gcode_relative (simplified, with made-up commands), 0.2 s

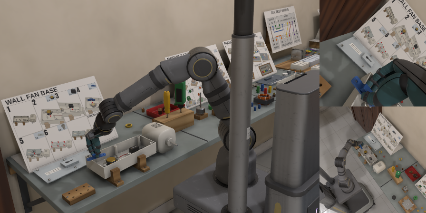R 434 304 114, 1 0 -100, 100 0 1, 7, tips 13 28 104, 17 48 105, 4 47 105. Base. Camera -542 859 703, 70 -62 -36, -68 -73 -5

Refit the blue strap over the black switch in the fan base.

G91 G1 X6.9 Y-32.5 Z-6.4 A0.0 B0.0 C0.0 S0.0
